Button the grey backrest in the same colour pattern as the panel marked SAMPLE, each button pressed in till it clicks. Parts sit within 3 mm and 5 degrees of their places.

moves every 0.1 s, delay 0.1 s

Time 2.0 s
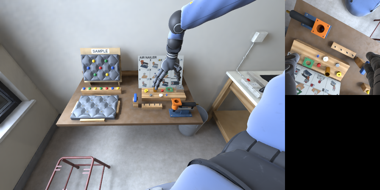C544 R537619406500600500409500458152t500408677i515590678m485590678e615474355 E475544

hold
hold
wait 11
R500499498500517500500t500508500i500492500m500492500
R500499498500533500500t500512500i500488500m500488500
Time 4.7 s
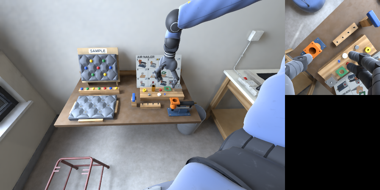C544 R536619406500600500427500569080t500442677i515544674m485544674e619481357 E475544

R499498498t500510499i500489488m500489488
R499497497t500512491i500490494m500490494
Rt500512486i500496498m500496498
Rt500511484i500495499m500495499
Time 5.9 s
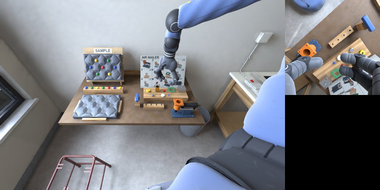C544 R535619406500600500427500568033t500469660i515525660m485525660e620481356 E475544

B511496555
B513496562
B515495568
B516494574
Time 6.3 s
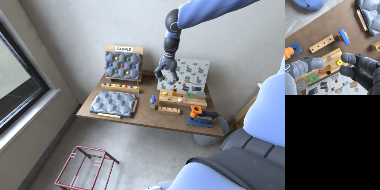C544 R535619406500600499427500568031t500472659i515526660m485526660e622481353 E475544

B516494578
B517495579
B517495580
B516494577
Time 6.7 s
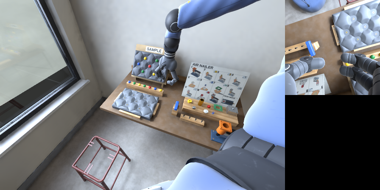C544 R535619406500600499427500568031t500472659i515526660m485526660e622481352 E475544

B515494573
B515495567
B513496561
B511496553
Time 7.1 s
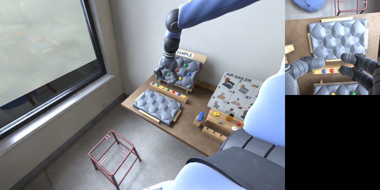C544 R536619406500600499427501568031t500472659i515526660m485526660e622481353 E475544

B509497543
B507498532
B504498521
hold
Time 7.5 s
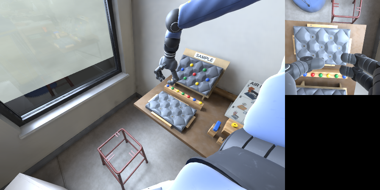C544 R536619405500600499427501568031t500472659i515526660m485526660e621480355 E475544

hold
hold
hold
hold
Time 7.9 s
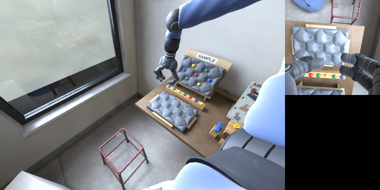C544 R536619406500600500427500568031t500472659i515526660m485526660e619481357 E475544

R520508499
R543516498
R554520497501500501500
R553520498502501501500
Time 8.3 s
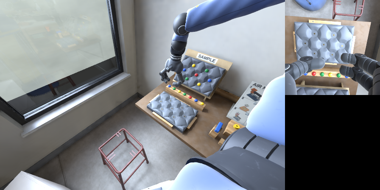C544 R548624406500600500427500568031t500472659i515526660m485526660e627485354 E475544

R550520498
R549519498501500500500
R549519498
R550520498
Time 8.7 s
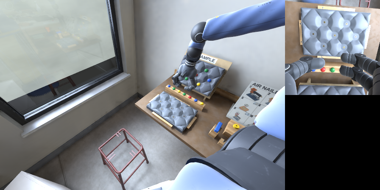C544 R569633406497600501428497569031t500472659i515526660m485526660e645498344 E475544

R549521498501501499500
R547523498e528529477
R546525499501500499500e517514482
R545528499501500499500e513507484
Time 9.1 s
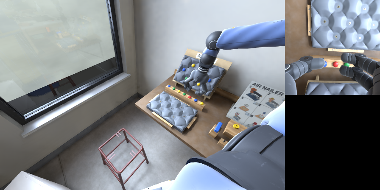C544 R592645406496600502428496569031t500472659i515526660m485526660e661513331 E475544

R542531498e512511487
R540536498e511514490
R538539499501500499500
R534539498
